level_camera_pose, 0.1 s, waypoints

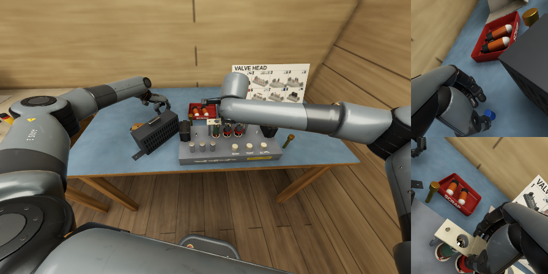R 76 398 458, 6 100 -2, -2 2 100, 30, tips 17 22 123, 25 69 125, 6 69 125, -14 43 56. L -245 512 641, 0 100 1, -72 1 -69, 24, tips 16 -26 124, 25 -67 125, 6 -67 125, -13 -40 67. Camera 1358, 0 75 66, 100 0 0
R519599364506600498498502600030t500500500i500500500m500500500r500500500 L439628410500600501428501431024t500500500i500500500m500500500r500500500

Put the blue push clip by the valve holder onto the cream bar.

R519601364506600498498502600016t501508498i500496499m500496499 L438633410500600501428501431013t500493500i499505500m500506500
